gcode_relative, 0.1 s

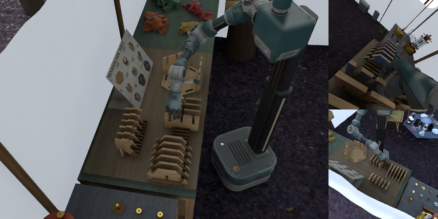R 533 12 948, 0 0 -100, 50 87 0, 22, tips 15 28 125, 24 65 125, 7 65 125, -10 40 66, -21 39 60. Base. Camera 879 916 2191, -18 -60 -78, -94 34 -4

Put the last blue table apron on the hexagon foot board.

G91 G1 X-0.4 Y0.3 Z-1.9 A0.0 B0.0 C0.0 S12.0
M100 (thumb) 0.0 2.0 0.0
M100 (index) 0.0 -2.0 0.0
M100 (middle) 0.0 -2.0 0.0
